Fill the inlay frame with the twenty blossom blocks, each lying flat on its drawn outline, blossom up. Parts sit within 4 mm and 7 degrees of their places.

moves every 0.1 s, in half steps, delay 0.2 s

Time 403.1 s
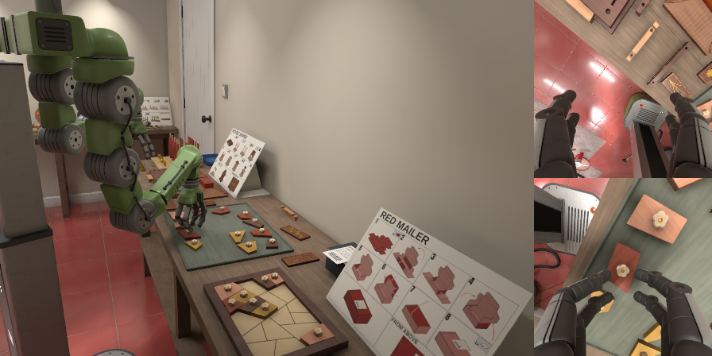C518 R438647556500600499553500585031t518477647i518524646m482523647r482477646e410610489 L357609660500600500590500456126t518574647i518426647m482426647r482574647e343567588

hold
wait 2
R500500496
R502500496
R502500496
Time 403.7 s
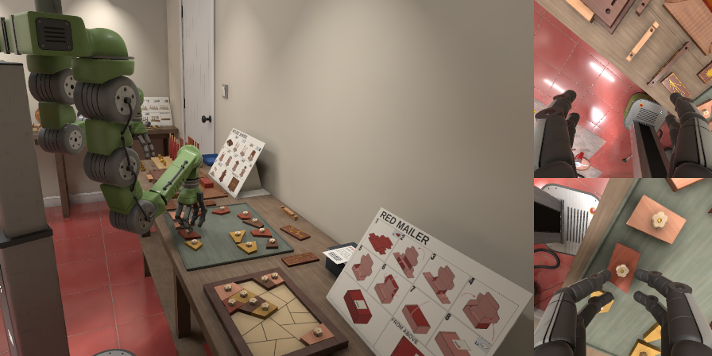C518 R438647556500600500552500585031t518477647i518524646m482523647r482477646e410610489 L357609660500600500590500456126t518574647i518426647m482426647r482574647e343567588

hold
hold
R500510496
R502520496
R502520498
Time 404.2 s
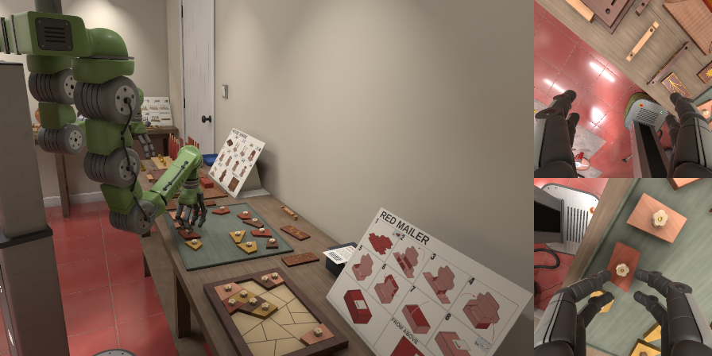C518 R438648556500600500552500585031t518477647i518524646m482523647r482477646e409610488 L357609660500600500590500456126t518574647i518426647m482426647r482574647e343567588

R500518496t500503500i500497500m500497500r500502500
R500512496t500508500i500492500m500491500r500508500
R500508498t500501500i500498500m500497500r500502500
Rt500505498i500493498m500492497r500507498
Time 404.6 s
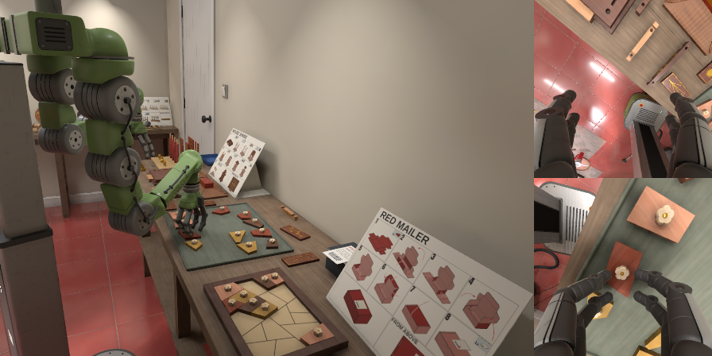C518 R438652556500600500552500585028t518478647i518523646m482522647r482477646e409610487 L357609660500600500590500456126t518574647i518426647m482426647r482574647e343567588

Rt500504500i500497500m500496500r500502500
Rt500504500i500496500m500496500r500504500
Rt500498501i500502501m500498501r500502501
Rr500503501
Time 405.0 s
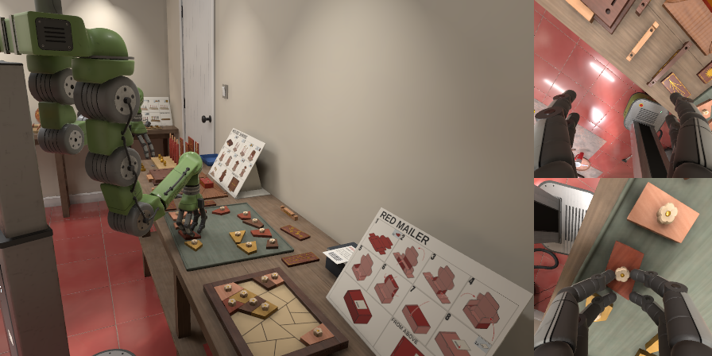C518 R439653556500600500552500585018t518483646i518517646m482515646r482483646e409610487 L357609660500600500590500456126t518574647i518426647m482426647r482574647e343567588

Rt500503499i500497499m500497499r500502499
Rt500507498i500492498m500494498r500505498
hold
Rt500501500i500499500m500500501r500500501
Rt500503499i500494498m500497499r500503499
